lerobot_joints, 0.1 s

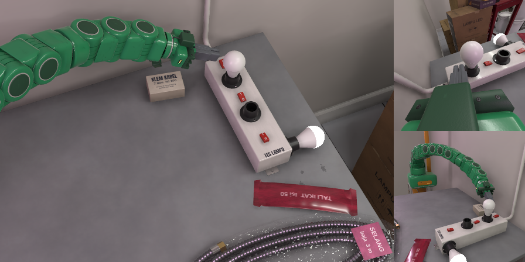R joints -4 26 -13 9 102 -12 -80, 1049 211 892, 89 -23 -39, -25 -97 2, 1. Camera 561 -726 2169, 23 48 -84, 92 -39 3
{"j1.pos": -3.7, "j2.pos": 25.8, "j3.pos": -12.7, "j4.pos": 9.0, "j5.pos": 101.9, "j6.pos": -12.4, "j7.pos": -80.2, "grip.pos": 2}

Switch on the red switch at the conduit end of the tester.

{"j1.pos": -13.2, "j2.pos": 25.4, "j3.pos": -4.8, "j4.pos": 9.2, "j5.pos": 113.1, "j6.pos": -9.3, "j7.pos": -97.2, "grip.pos": 0}
